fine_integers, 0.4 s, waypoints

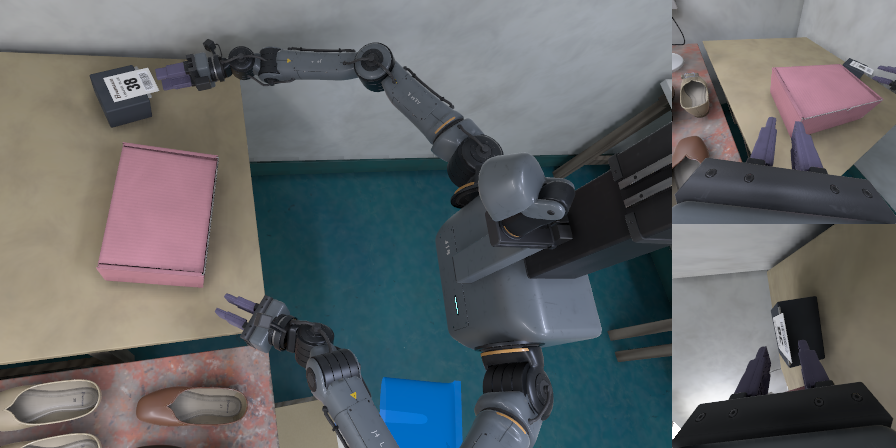R 743 -571 88, 95 18 -25, -23 -11 -97, 40. L 577 46 185, 76 -46 -47, -52 -86 0, 24. Base. Camera 625 241 1173, -27 -35 -90, -96 6 26
74281,-57132,8849,-15398,11909,-9935,4038,57659,4564,18492,23888,-6661,14341,2393,0,0,0

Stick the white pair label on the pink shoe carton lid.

76856,-56428,8208,-15335,12048,-10037,4038,57676,4578,18508,23884,-6666,14342,2393,-1,0,-1
